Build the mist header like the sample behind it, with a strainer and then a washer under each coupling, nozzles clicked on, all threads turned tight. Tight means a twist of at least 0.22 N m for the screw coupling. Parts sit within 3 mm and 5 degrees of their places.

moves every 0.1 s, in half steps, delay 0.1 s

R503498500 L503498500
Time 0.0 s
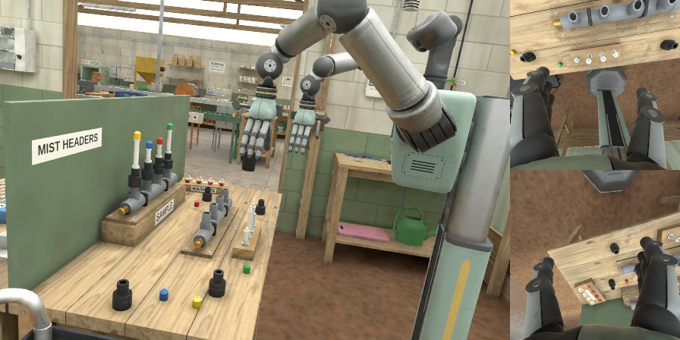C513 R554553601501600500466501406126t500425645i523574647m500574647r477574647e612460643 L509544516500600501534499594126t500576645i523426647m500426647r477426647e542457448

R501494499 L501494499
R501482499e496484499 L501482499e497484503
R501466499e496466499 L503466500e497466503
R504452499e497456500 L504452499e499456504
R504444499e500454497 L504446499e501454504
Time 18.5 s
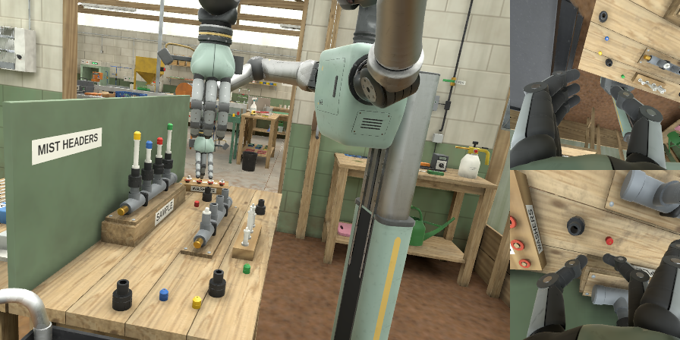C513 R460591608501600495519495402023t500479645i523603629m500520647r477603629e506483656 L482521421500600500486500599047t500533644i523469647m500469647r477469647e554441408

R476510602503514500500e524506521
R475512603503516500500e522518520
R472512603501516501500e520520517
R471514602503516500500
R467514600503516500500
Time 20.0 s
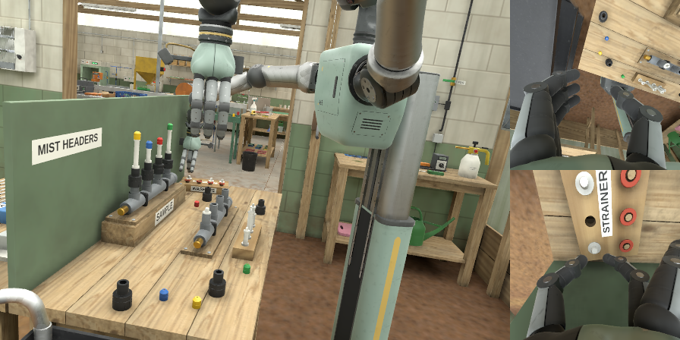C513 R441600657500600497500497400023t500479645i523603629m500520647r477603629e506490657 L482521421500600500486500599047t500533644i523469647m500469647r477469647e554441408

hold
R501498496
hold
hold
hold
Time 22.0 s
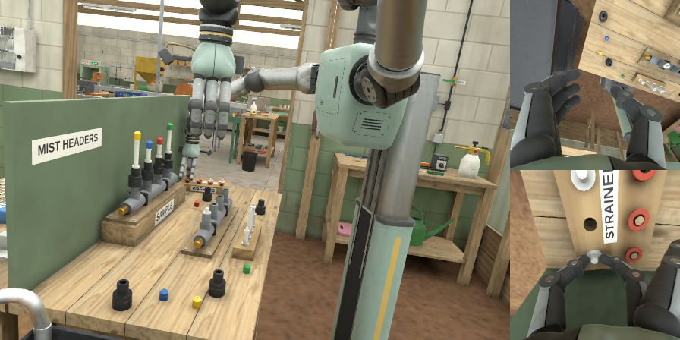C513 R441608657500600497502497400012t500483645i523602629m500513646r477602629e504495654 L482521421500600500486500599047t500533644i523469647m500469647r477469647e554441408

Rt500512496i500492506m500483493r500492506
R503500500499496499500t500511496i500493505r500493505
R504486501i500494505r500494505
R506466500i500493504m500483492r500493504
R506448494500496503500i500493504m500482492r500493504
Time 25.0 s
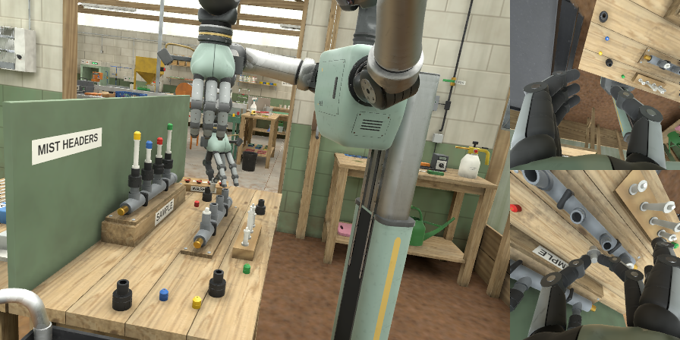C513 R480576535502600498568497427008t500485644i523584642m500511646r477584642e480477605 L482521420500600500486500599047t500533644i523469647m500469647r477469647e554441408

R512502475t500507498i500495503m500490496r500495503
R503498494i500496502r500496502
hold
R503498503t500506498m500491497
R503502503t500504498i500501500m500493497r500501500
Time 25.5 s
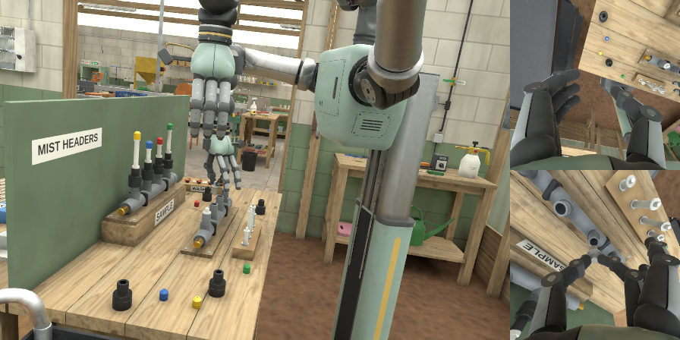C513 R481576531502600497570496429008t500486645i523578645m500511646r477578645e479478602 L482521421500600500486500599047t500533644i523469647m500469647r477469647e554441408

R503518503t500503499i500503498m500494498r500503498
R503534503497500500500i500506497m500496498r500506497
R503534503t500502499i500508496m500496499r500508496
R501528504i500508495r500508495
R500522503t500503499i500507496r500507496
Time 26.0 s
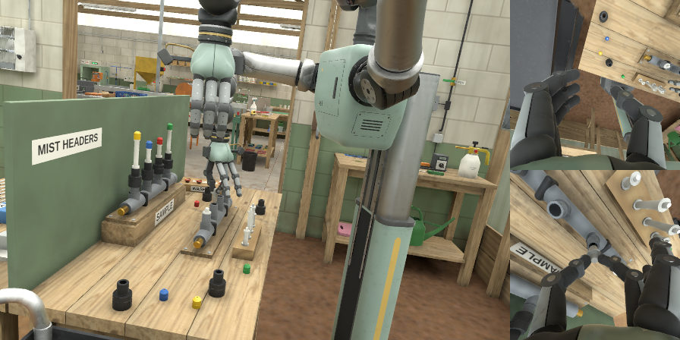C513 R481583531503600496570495429009t500485645i523586641m500512647r477586641e479483602 L482521421500600500486500599047t500533644i523469647m500469647r477469647e554441408

R501522501m500495498
R501520501
R503520503t500502499i500501499m500496498r500501499
R503520503i500502499r500502499
R501518501e499506493
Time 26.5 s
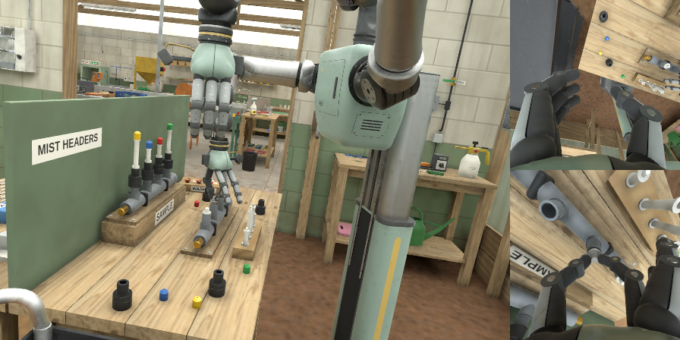C513 R481589531503600496570495429009t500485645i523591638m500512646r477591638e479487601 L482521421500600500486500599047t500533644i523469647m500469647r477469647e554441408

R501510501t500504499i500501499m500493498r500501499
Rt500507498i500498501m500490496r500498501
Rt500509497i500496503m500487495r500496503
Rt500508497i500493504m500488495r500493504
Rt500505498i500495503m500492497r500495503
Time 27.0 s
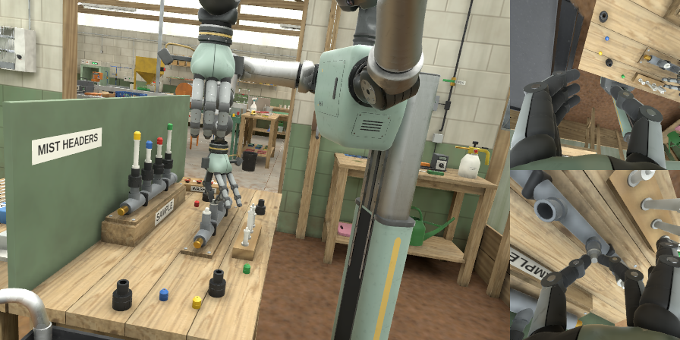C513 R481591531503600496570495429007t500486645i523589639m500511646r477589639e479487600 L482521421500600500486500599047t500533644i523469647m500469647r477469647e554441408

R503500503500498500500t500502499i500500499m500497499r500500499
Rt500499500i500505497m500501500r500505497
R501500501500496500500
Rt500499500m500501500
R500500503500496500500t500499500m500501500
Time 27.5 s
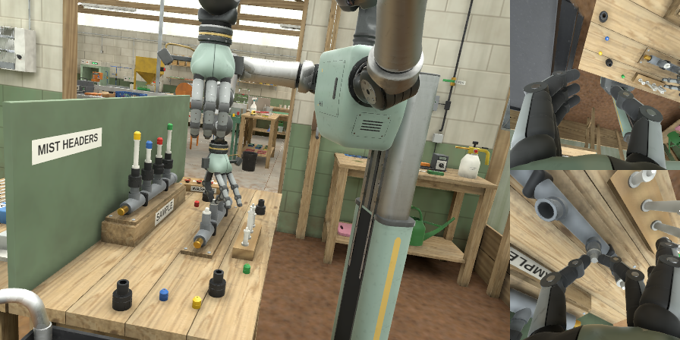C513 R481591531503600496572495431010t500484645i523591638m500512646r477591638e479487600 L482521421500600500486500599047t500533644i523469647m500469647r477469647e554441408

R501498504t500496500m500503500
R503480503500496500500t500493500i500504497m500507500r500504497
R501464507500494500500t500494500i500507495m500507500r500507495
R498466530501482501500t500497500i500509493r500509493
R495480558501470501500i500507494m500502501r500507494
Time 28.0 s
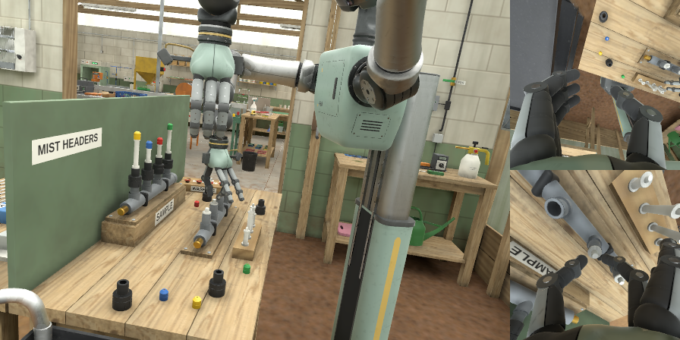C513 R481585534503600497577496437023t500478645i523597634m500519646r477597634e479483603 L482521420500600500486500599047t500533644i523469647m500469647r477469647e554441408

R492492586500466500500i500505496r500505496
R491498602500466500500e519482585
R489502606500468500500e525486585
R489506609500468500500e532492587
R489508609501470501500e536494582
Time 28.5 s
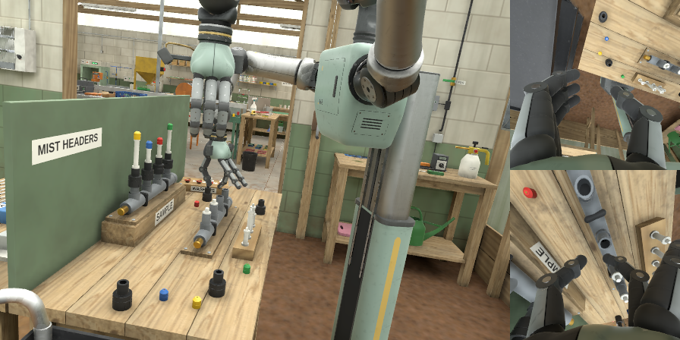C513 R478585560504600498593495464024t500478645i523602629m500520647r477602629e485479626 L482521421500600500486500599047t500533644i523469647m500469647r477469647e554441408

R489506606501470501500
R489506606501470501500
R491508607501472501500
R489510609501472501500
R489510609501472499500e553516568
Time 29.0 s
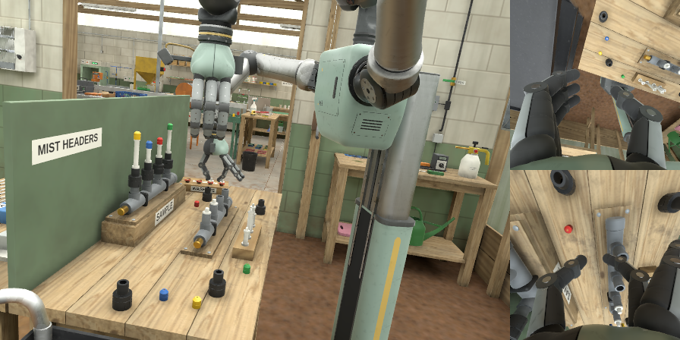C513 R475588588503600499599496490024t500478645i523602630m500520647r477602630e498479648 L482521421500600500486500599047t500533644i523469647m500469647r477469647e554441408

R489510609501470499500
R489512606501470501500
R489512606501470501500e553522549
R491512605501472501500
R492514606501472501500
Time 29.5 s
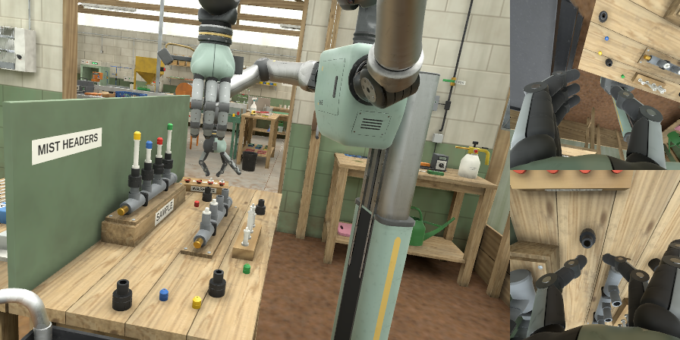C513 R471591617504600500598496517024t500478645i523602630m500520647r477602630e514484663 L482521421500600500486500599047t500533644i523469647m500469647r477469647e554441408

R489514606501470501500
R489514606501468501500e537518523
R491516605503468500500
R491518602503468500500
R491520596501466501500
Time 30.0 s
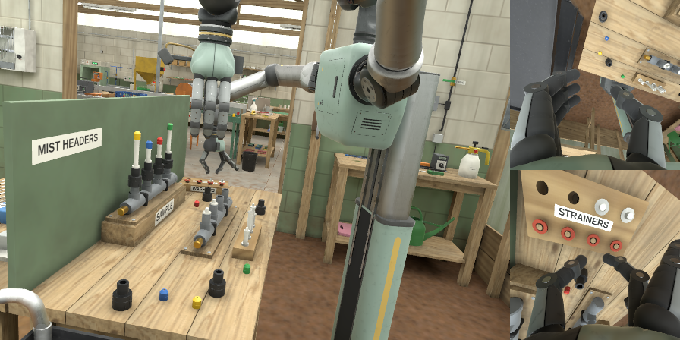C513 R468596646504600501589496545024t500478645i523602630m500520647r477602630e524487670 L482521421500600500486500599047t500533644i523469647m500469647r477469647e554441408

R494520576501468501500
R497516554501474501500
R498508527501486501500
R501500510e501508499
hold
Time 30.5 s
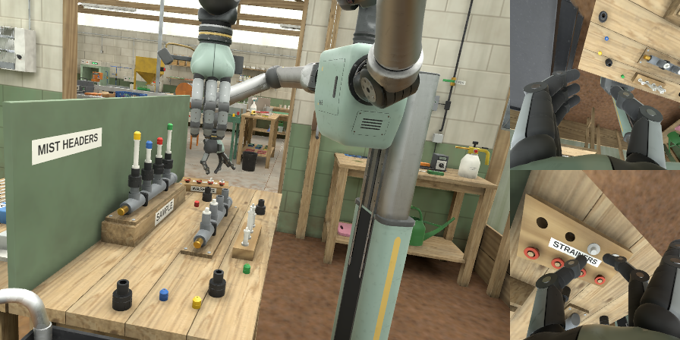C513 R466600659503600502579496561024t500478645i523602630m500520647r477602630e526489671 L482521421500600500486500599047t500533644i523469647m500469647r477469647e554441408

hold
R503520494
R504540493
R504540496
R501528499
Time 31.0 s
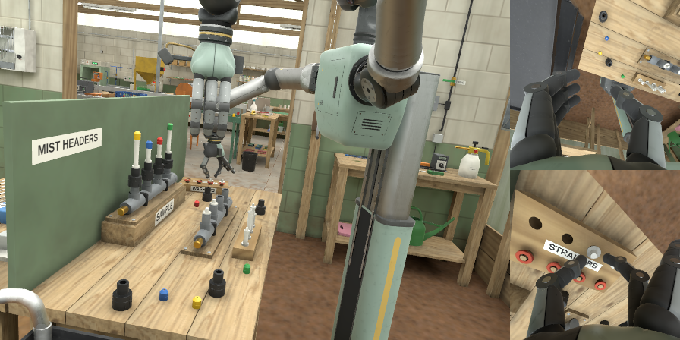C513 R467606658503600502580496560024t500478645i523602630m500520647r477602630e524491669 L482521421500600500486500599047t500533644i523469647m500469647r477469647e554441408

R501514499
hold
hold
R504500501500498500500
hold
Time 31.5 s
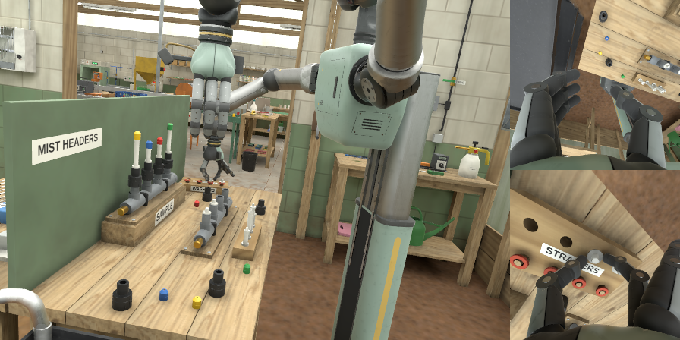C513 R466608658502600502579497561023t500479645i523602630m500520647r477602630e523492669 L482521421500600500486500599047t500533644i523469647m500469647r477469647e554441408

R506500500500500500500
hold
Rt500501501m500498500
Rt500504501m500494500
R504502501501502499500t500504500
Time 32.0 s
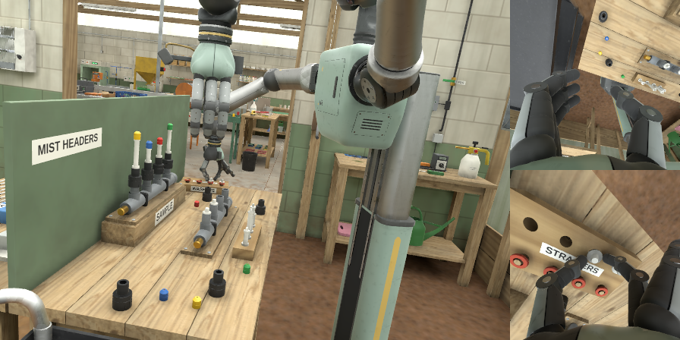C513 R466608658502600502579497561021t500479645i523602630m500518647r477602630e524492669 L482521421500600500486500599047t500533644i523469647m500469647r477469647e554441408

R506502503501504499500t500505500m500495500
R507502501501504499500t500503499m500497499
R506502503500504500500t500507498i500499501m500491497r500499501
R504502501500504500500t500511496i500496504m500485493r500496504
Rt500512495i500492506m500483492r500492506
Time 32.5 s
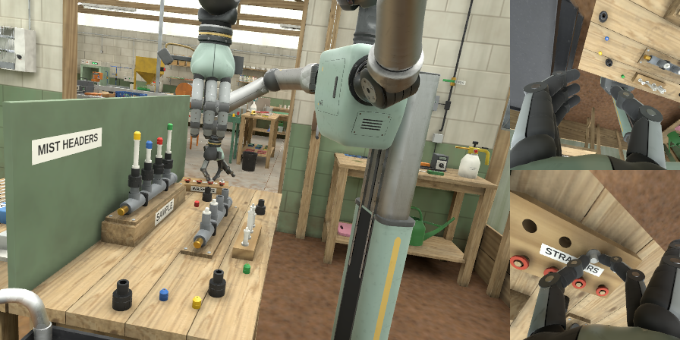C513 R467608658502600502581497558010t500484644i523601631m500511646r477601631e524492670 L482521421500600500486500599047t500533644i523469647m500469647r477469647e554441408

R503498500501502499500t500511496i500493506r500493506
R503484500i500494505m500484493r500494505
R501464499500502500500i500493505r500493505
R503446492499504501500i500494504r500494504
R506438480500506500500
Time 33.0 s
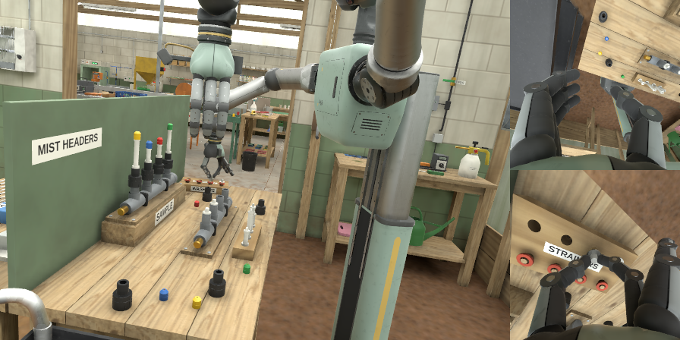C513 R467602658502600502583497556007t500485644i523590639m500510645r477590639e527490671 L481521421500600500486500599047t500533644i523469647m500469647r477469647e554441408

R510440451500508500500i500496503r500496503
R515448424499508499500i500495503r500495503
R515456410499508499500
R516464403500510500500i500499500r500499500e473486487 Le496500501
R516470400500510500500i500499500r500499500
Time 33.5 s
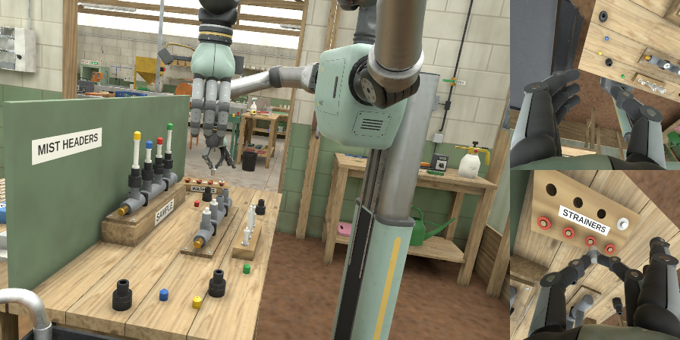C513 R470588638502600502587497549007t500485644i523584642m500510645r477584642e526487671 L482521421500600500486500599047t500533644i523469647m500469647r477469647e554441408

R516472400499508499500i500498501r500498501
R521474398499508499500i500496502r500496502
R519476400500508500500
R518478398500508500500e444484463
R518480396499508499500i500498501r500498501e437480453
